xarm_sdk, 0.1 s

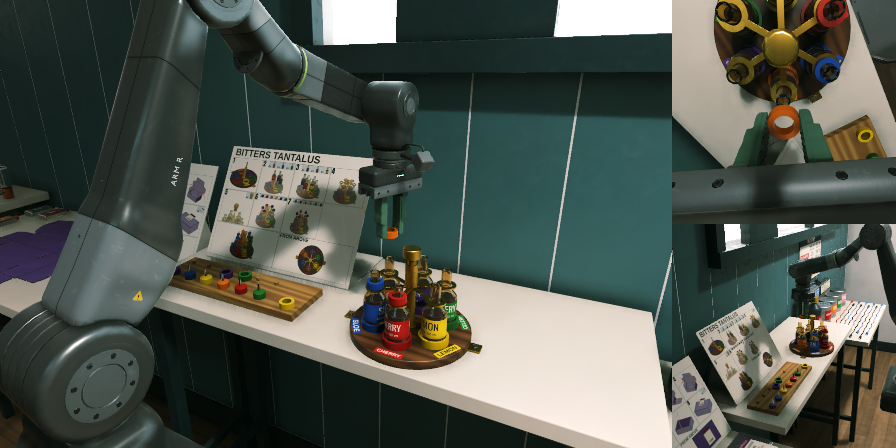R 588 -128 186, 0 0 -100, -90 44 0, 28. Base. Camera -147 -441 494, 81 47 -35, 49 -87 -2
arm.set_servo_cartesian([588.0, -128.0, 185.5, 179.9, 0.1, -116.1])
arm.set_gripper_position(216)
base.move(0.0, 0.0, 0.0)

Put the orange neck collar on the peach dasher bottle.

arm.set_servo_cartesian([588.3, -128.1, 167.8, 180.0, 0.1, -116.1])
arm.set_gripper_position(142)
base.move(-0.2, 0.1, 0.0)
